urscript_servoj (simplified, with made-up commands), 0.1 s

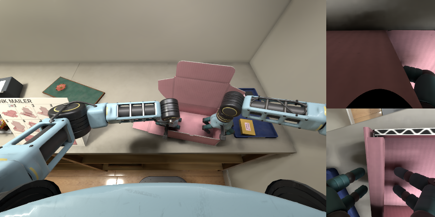R joints 71 63 -102 119 66 -74 -16, 365 -251 17, -1 -7 -100, 20 98 -8, 47, tips 19 -33 119, 19 30 120, -19 30 120, -19 -32 119. L joints 56 14 -90 95 -137 82 162, 411 -29 0, 23 -2 -97, 22 98 3, 0, tips 19 8 107, 19 -5 106, -19 -5 107, -19 7 107. Torso joints 770. Base. Head 0 58. Camera 122 -1 605, 53 0 -85, 0 -100 0
right: servoj([1.2434, 1.1000, -1.7861, 2.0838, 1.1458, -1.2864, -0.2826])
right: rq_move(147)
right: set_thumb([0.019, -0.033, 0.119])
right: set_index([0.019, 0.030, 0.120])
right: set_middle([-0.019, 0.030, 0.120])
right: set_ring([-0.019, -0.032, 0.119])
left: servoj([0.9799, 0.2366, -1.5724, 1.6585, -2.3930, 1.4377, 2.8237])
left: rq_move(255)
left: set_thumb([0.019, 0.008, 0.107])
left: set_index([0.019, -0.005, 0.106])
left: set_middle([-0.019, -0.005, 0.107])
left: set_ring([-0.019, 0.007, 0.107])
set_torso([0.770])
set_base([0.000, 0.000, 0.0000])
set_head([-0.0012, 1.0111])

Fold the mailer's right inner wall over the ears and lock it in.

right: servoj([1.2637, 1.1679, -1.7502, 2.1369, 1.2018, -1.2609, -0.3245])
right: rq_move(48)
right: set_thumb([0.019, -0.053, 0.131])
right: set_index([0.019, 0.054, 0.131])
right: set_middle([-0.019, 0.054, 0.131])
right: set_ring([-0.019, -0.052, 0.131])
left: servoj([0.9746, 0.2444, -1.5744, 1.6599, -2.3993, 1.4214, 2.8213])
left: set_thumb([0.019, -0.002, 0.100])
left: set_index([0.019, 0.008, 0.093])
left: set_middle([-0.019, 0.008, 0.095])
left: set_ring([-0.019, -0.008, 0.094])
